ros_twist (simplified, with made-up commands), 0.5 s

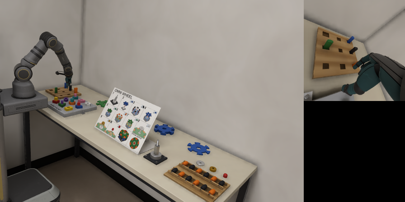R 482 141 916, -2 -1 -100, 73 69 -2, 32, tips 13 9 104, 13 70 105, 6 36 62. Base. Camera -680 -1651 1597, 74 58 -33, 65 -75 13

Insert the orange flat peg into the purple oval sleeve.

twist: {linear: {x: 0.135, y: 0.068, z: -0.012}, angular: {x: 0.01, y: 0.00, z: -0.98}}
gripper: {position: 0.032}
thumb: {thumb_x: 0.000, thumb_y: 0.000, thumb_z: 0.000}
index: {index_x: 0.000, index_y: 0.000, index_z: 0.000}
middle: {middle_x: 0.000, middle_y: 0.000, middle_z: 0.000}
cmd_vel: {linear: {x: 0.000, y: 0.000}, angular: {z: 0.000}}
